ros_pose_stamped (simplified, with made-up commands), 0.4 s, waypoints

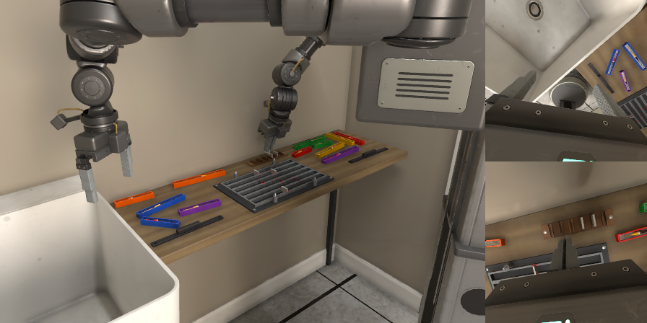R 458 -498 61, 30 -20 -93, -55 -83 0, 3. L 608 177 226, 0 0 -100, 0 -100 0, 110. Base. Camera 99 782 597, 31 -86 -41, -94 -33 -2
right_pose: {position: {x: 0.4583, y: -0.4977, z: 0.0612}, orientation: {x: 0.941, y: -0.285, z: 0.177, w: 0.051}}
right_gripper: {position: 0.0028}
left_pose: {position: {x: 0.6076, y: 0.1767, z: 0.2256}, orientation: {x: -1.000, y: 0.000, z: 0.000, w: 0.000}}
left_gripper: {position: 0.1100}
base: {forward: 0.0000, left: 0.0000, turn_left: 0.000}

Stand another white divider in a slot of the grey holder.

right_pose: {position: {x: 0.3988, y: -0.3889, z: 0.0611}, orientation: {x: 0.941, y: -0.285, z: 0.176, w: 0.052}}
right_gripper: {position: 0.0000}
left_pose: {position: {x: 0.6080, y: 0.1769, z: 0.2252}, orientation: {x: -1.000, y: 0.000, z: 0.000, w: 0.000}}
